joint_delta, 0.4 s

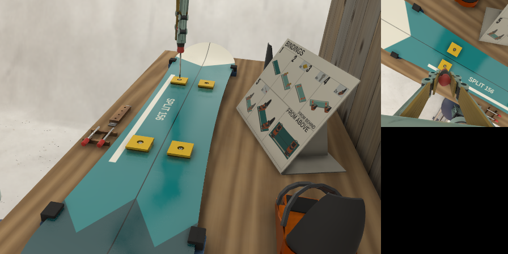R joints 51 32 90 0 58 19, 541 -626 190, 1 0 -100, -94 -34 -1, 32. Torso joints 20. Base. Camera -764 -834 483, 88 10 -46, 14 -99 7

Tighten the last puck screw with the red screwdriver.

R503502496501505115492 B500500500
